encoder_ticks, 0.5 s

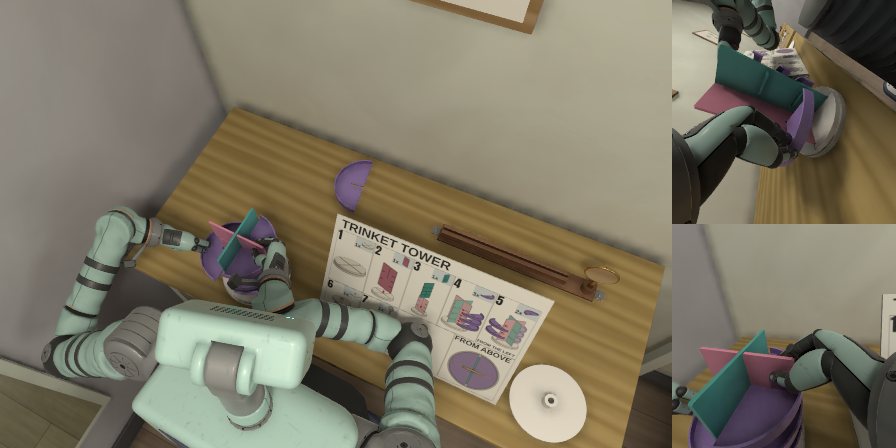R joints 61 -1 -65 118 35 -114 154, 329 217 206, 13 76 -63, 99 -9 9, 0, tips 15 33 104, 22 44 106, 7 44 106. L joints -20 45 35 123 131 -96 -49, 301 382 102, 35 -13 -93, -25 94 -23, 0, tips 13 -34 104, 19 -43 106, 5 -44 105. Torso joints 233. Base. Camera 30 -207 1222, 37 26 -89, 47 -88 -6
2745,2034,1307,3390,2448,756,3805,0,15,33,104,22,44,106,7,44,106,1820,2561,2451,3447,3535,961,1494,0,13,-34,104,19,-43,106,5,-44,105,233,0,0,2048

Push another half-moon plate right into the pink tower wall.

2744,2035,1303,3386,2446,760,3805,0,16,59,90,15,28,98,3,29,97,1848,2583,2425,3415,3573,938,1461,0,18,-62,89,15,-28,99,4,-33,97,233,0,0,2048
